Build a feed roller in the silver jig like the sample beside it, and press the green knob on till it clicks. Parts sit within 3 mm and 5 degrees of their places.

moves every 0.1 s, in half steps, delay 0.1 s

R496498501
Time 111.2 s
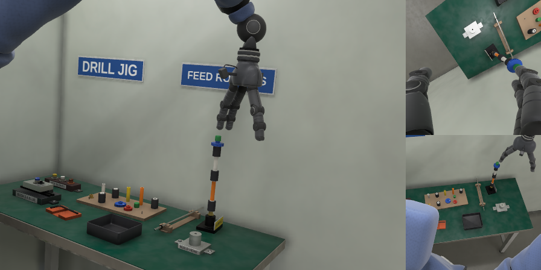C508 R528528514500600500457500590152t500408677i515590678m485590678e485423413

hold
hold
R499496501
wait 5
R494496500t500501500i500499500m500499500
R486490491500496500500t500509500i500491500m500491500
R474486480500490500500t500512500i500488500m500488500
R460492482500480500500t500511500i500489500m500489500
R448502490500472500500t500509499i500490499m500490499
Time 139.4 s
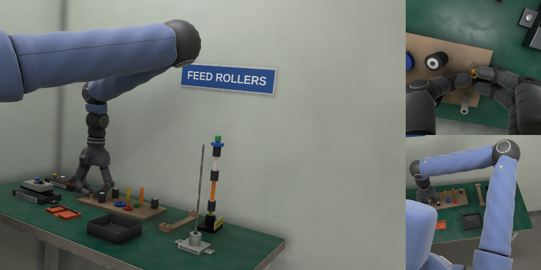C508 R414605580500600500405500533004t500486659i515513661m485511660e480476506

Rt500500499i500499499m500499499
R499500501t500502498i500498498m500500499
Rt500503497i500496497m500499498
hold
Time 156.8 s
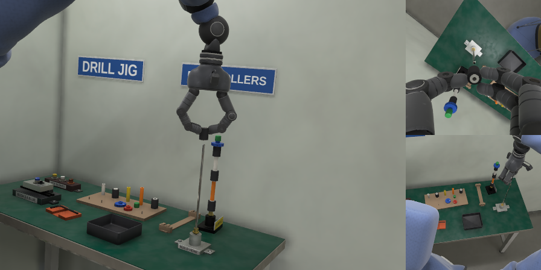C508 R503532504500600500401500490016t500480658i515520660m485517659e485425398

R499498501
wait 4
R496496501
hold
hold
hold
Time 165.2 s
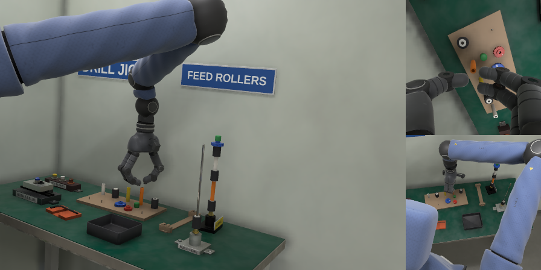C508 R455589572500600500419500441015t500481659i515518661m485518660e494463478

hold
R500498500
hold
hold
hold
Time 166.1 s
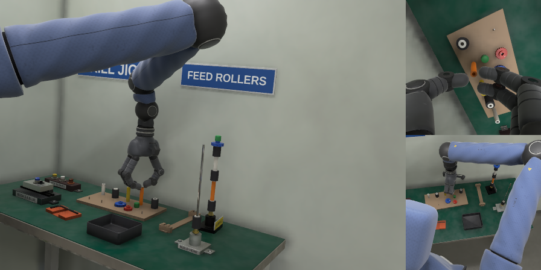C508 R456593572500600500419500441015t500481659i515518661m485518660e494465479

R497534500t500502499i500498499m500499500
R497526500t500502500m500498501
R497514500t500502499m500499500
R497504500t500503499i500498499m500498499
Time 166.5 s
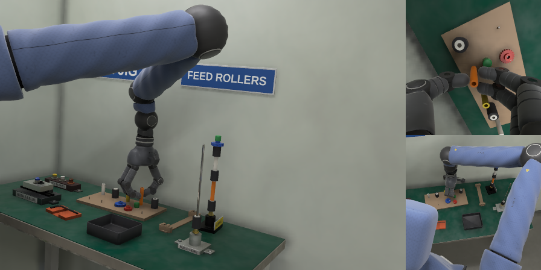C508 R456601572500600500419500441012t500482658i515517660m485517660e495471481

Rt500500501i500499500m500499500
Rt500504500i500496500m500495500
Rt500504501i500496501
Ri500496500m500495500
Rt500498500i500501500m500495500
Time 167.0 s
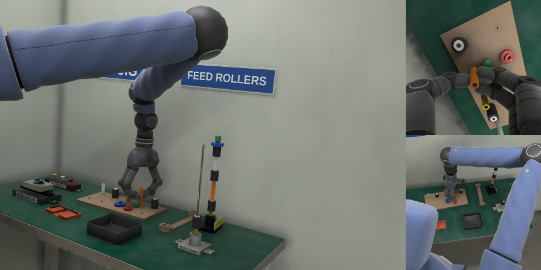C508 R456601572500600500419500441005t500486659i515514660m485513660e495471481

Rm500495500
Rt500501499i500499499m500500499
Rt500504498i500496499m500500499
hold
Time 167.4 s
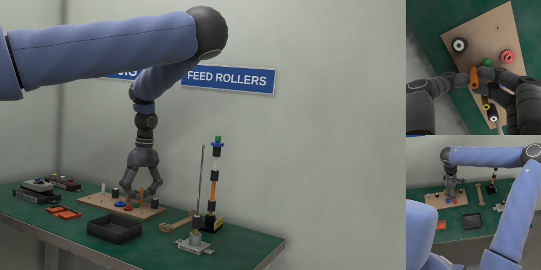C508 R456601572500600500419500441005t500485659i515514660m485509659e495471481

hold
hold
R499474499e496482496
R503448494
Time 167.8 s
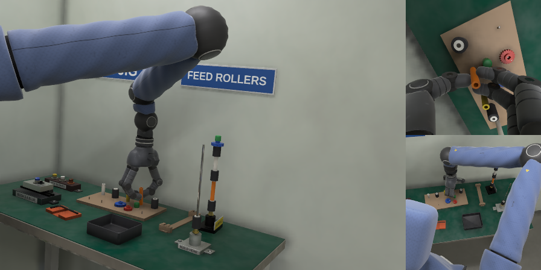C508 R456600572500600500419500441003t500486658i515513660m485509659e495471481

R516430472
R529424452
R539422438
R543426434e511450417
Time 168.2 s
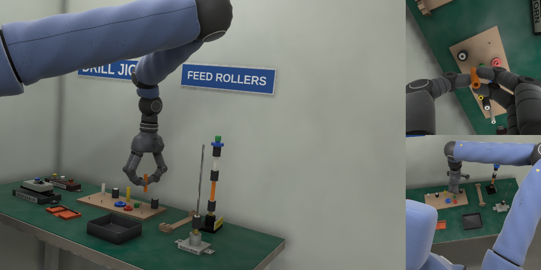C508 R462583563500600501419501441003t500486658i515513660m485509659e497459467

R543428431
R544428433497500500500
R544428433
R543428431
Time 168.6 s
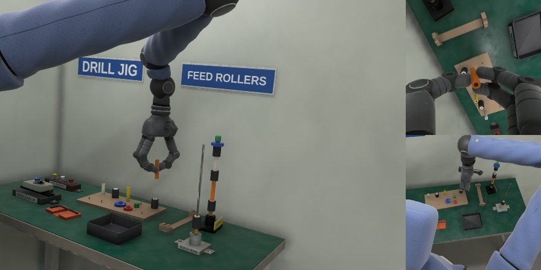C508 R471569550500600500419501441003t500486658i515513660m485509659e498451452

R545428430e496460412
R544426433t500502500i500496498e492460413
R544426433e489464416
R543428431e487468417
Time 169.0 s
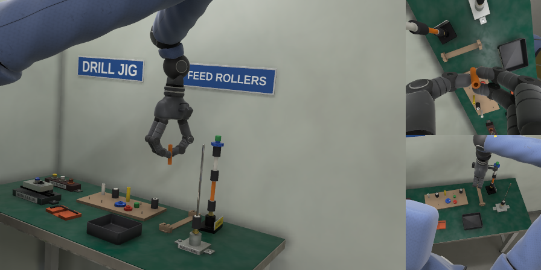C508 R482552532500600500419500441003t500486658i515513660m485509659e497440427

R543428431e486472419
R544428433e483474421
R544428433e480474427
R543430434e475472431
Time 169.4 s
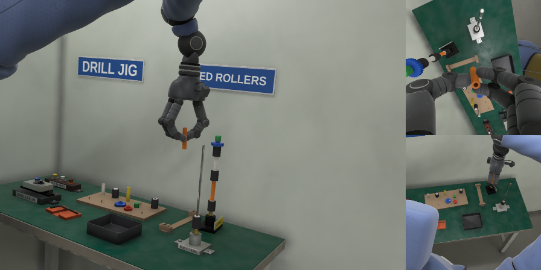C508 R492536516500600500419500441003t500486659i515513660m485509659e493434408

R540440437e463456439
R537458442e453444451
R523486460e462456470
R512510478e485486486
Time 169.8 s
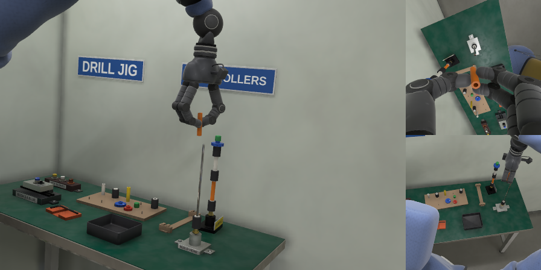C508 R500528505500600500419500441003t500486659i515513660m485509659e486426398

R506514492
hold
hold
hold
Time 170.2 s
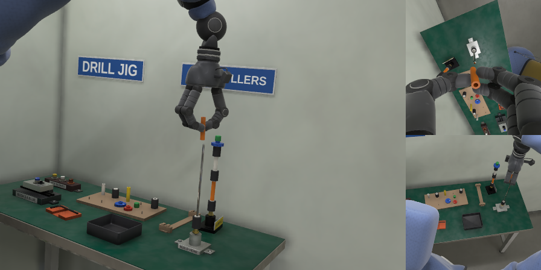C508 R502530503500600500419500441003t500486659i515513660m485509659e484424396

hold
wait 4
R496498501
hold
hold
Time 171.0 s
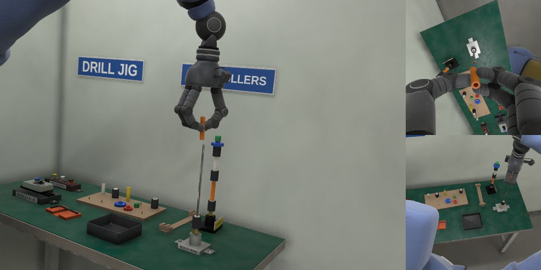C508 R501530503500600500419500441003t500486659i515513660m485509659e484424397

hold
R499498499499500501500
R502500493
R503502492497500503500
R503502492497500503500
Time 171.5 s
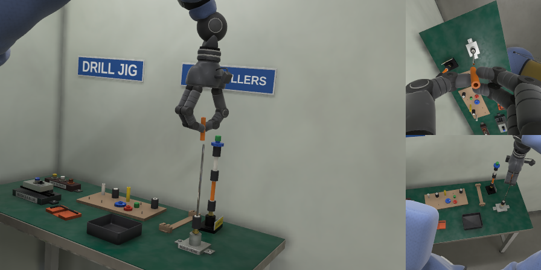C508 R502531502498600498419498441003t500486659i515513660m485509659e484424397

R503502494498500504500
R503502494498500504500
R499504499
R494506503
